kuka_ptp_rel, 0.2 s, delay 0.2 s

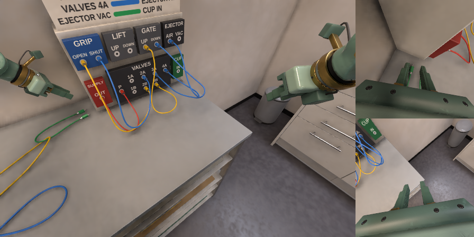R joints 107 68 -77 131 105 -101 89, 497 -266 1050, 57 6 -82, 10 -99 0, 28. L joints 89 54 -72 50 131 -82 -30, 666 444 931, 41 -41 -82, -70 -72 0, 28. Torso joints 255. Base. Head 0 46. Camera 182 0 1290, 69 0 -72, 0 -100 0

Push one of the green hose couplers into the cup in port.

L: PTP_REL {A1 -1.66, A2 -1.15, A3 0.68, A4 -2.13, A5 -0.16, A6 1.09, A7 -2.42}
